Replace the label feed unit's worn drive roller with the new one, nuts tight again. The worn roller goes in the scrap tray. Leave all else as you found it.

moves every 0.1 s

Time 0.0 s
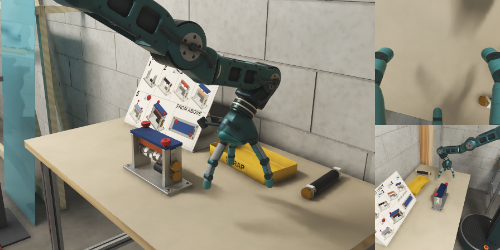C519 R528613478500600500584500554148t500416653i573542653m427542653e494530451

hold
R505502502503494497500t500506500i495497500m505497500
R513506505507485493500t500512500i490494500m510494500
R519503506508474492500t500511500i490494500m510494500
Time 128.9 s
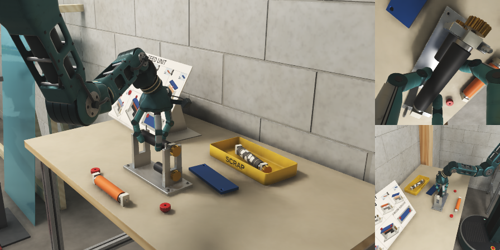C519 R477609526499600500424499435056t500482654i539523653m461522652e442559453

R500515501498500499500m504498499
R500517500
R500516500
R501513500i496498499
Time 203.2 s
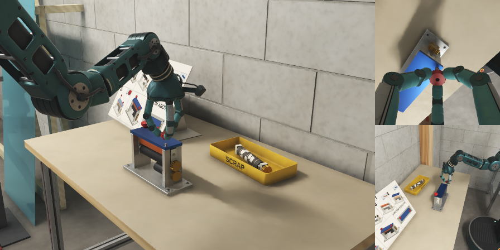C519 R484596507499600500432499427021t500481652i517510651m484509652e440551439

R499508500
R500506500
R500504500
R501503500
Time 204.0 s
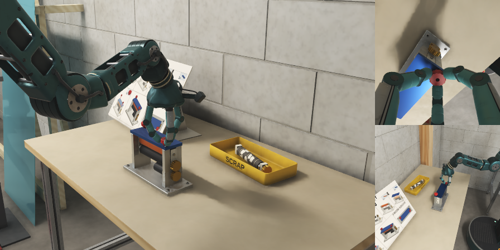C519 R484600507499600500432499427021t500481652i517510652m484509652e440552438

hold
R500501500499514500500
R500501500498529502500
R500501500497543504500
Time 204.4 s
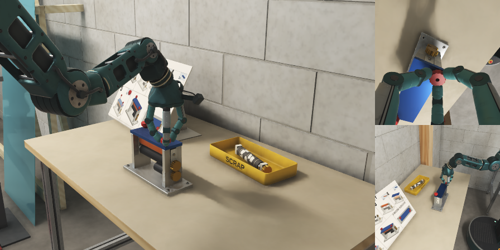C519 R484600507497600499414497449021t500481652i516509651m484509652e440550440

R500501499498553504500
R500501499499558504500
R500501499499560505500
R500501499501560505500
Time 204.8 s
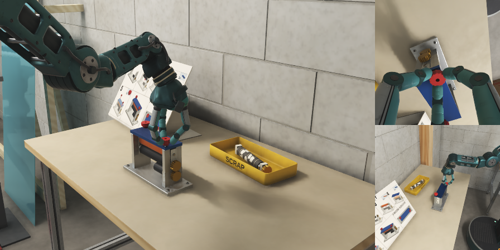C519 R485600507490599504405489531021t500481651i516509652m483510652e443541450

R500501499502560505500
R499500499503560504500
R499500499503559504500
R498501500502559502500i490495495m511495494
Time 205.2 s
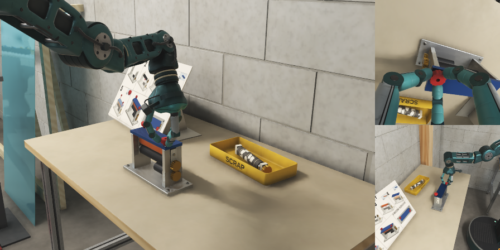C519 R485600507494599516463483591021t500482651i517510652m483510652e449531457

R498501500501559501500i490495495m512495494
R498500500500559501500i490495495m512495494
R499500501500560501500t500506498i489495495m512495495
R499500501500560500500i489495495m511495495
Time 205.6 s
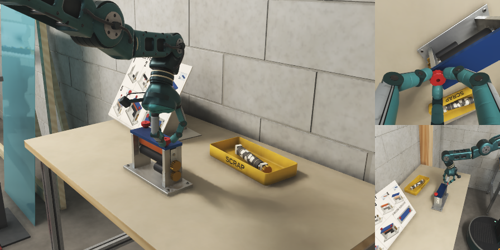C519 R484600507508599515547483587021t500482651i517510652m483510652e454521460

R499500501501559500500i489496495m512495494
R500500501501559500500i489496495m512495494
R500500501501560500500i489496495m512495494
R500500501501560500500i489496495m512495495
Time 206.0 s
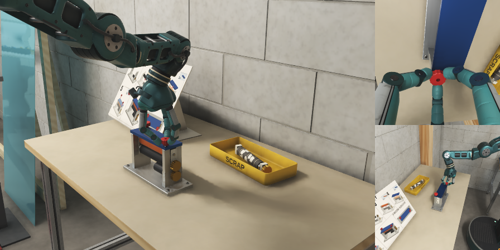C519 R484600507517598503596482520021t500482651i517510652m483510652e455527456

R501501501501560500500i489496495m512495495
R501501501501560500500i489496495m512495495
R501500501501560500500i489496495m512496494
R501500500500560499500i488496495m512496494
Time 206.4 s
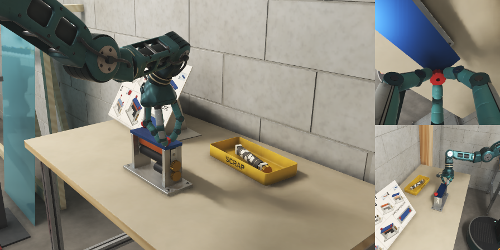C519 R484600507513599489577483438021t500482651i517510652m484509652e453536450

R502501500500560499500i488496495m512496494
R502501500500559499500i488496495m511496495
R502500499500560499500i488496495m511496495
R501500499500560498500i488496494m512496494
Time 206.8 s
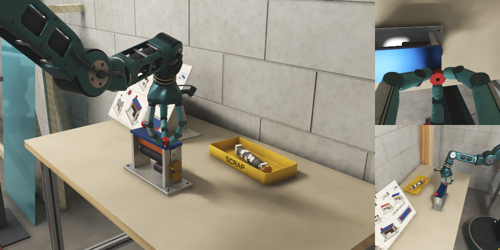C519 R484600508501598483513483402022t500481652i517510652m484509652e449542446

R501501499500556498500i488496494m511496494
R501500499500536498500i488496494m511496494
Ri488496495m512496495
Ri488496495m512496495
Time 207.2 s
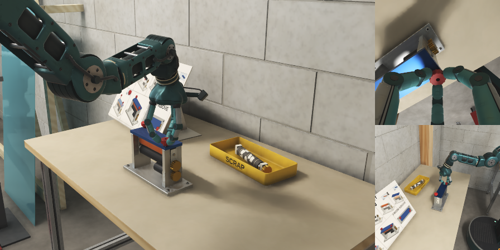C519 R484600508493599485461483409021t500481652i517510652m484509652e446544445

Ri488496495m512496495
Rt500505498i491497496m509497496
Rt500502500i497499499m503499499
R500499499499498500500t500499500i501500500m499500500
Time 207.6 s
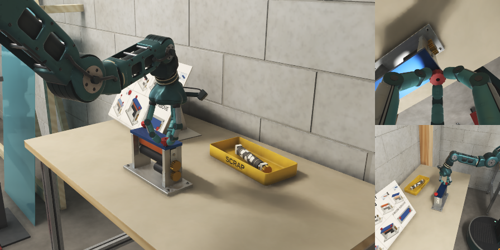C519 R484600508494599484462483409023t500481652i517510652m483510652e446544445

R499500499500487500500t500499500i501501500m499501500
R499500499500473500500t500498500i502501500m498501500
R499500499499457500500t500498500m498501500
R499499499499446500500t500497500i503502500m497502500
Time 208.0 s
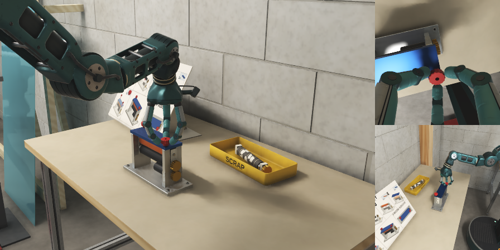C519 R484600507500598482497482402027t500477652i519511653m481511652e447543445

R499499500500441500500t500498499
R500498500501440501500t500498499
R500498500500440501500t500499500m498501500
R500499500500440500500
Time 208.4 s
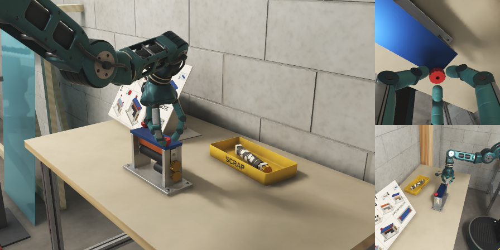C519 R484600507515598490580482443033t500475652i521512653m479512652e452538448

R500500500500440500500
R500500499500440501500t500499501i501500500
R500499499500440501500
R500499499500440500500
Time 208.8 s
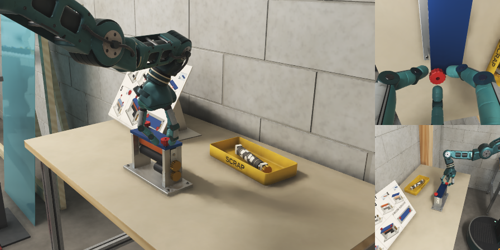C519 R484600507517598505595482525035t500474653i522513653m478513652e455529454

R500499499500440500500
R500499499499440500500
R500499500499440500500
R500500500500440500500
